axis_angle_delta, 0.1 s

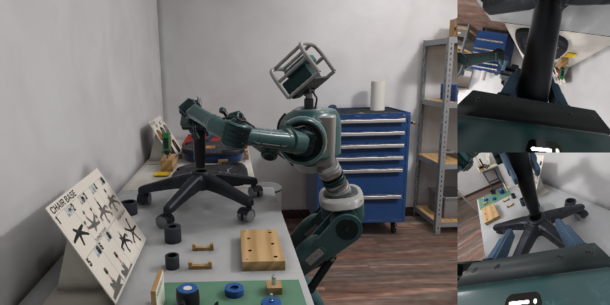R 435 -59 1006, 25 89 -37, 96 -27 1, 84. L 476 78 1060, 2 -82 -57, 100 2 1, 49. Base. Camera 13 1789 1326, 19 -96 -20, -98 -19 -3

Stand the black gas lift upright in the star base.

right position: -0.1 0.0 0.0; rotation: 0.20 -0.98 -0.02 0.1
left position: -0.1 -0.1 -1.4; rotation: 1.00 0.03 0.00 0.2; gripper: 3.9
base: 0.0 0.0 0.0
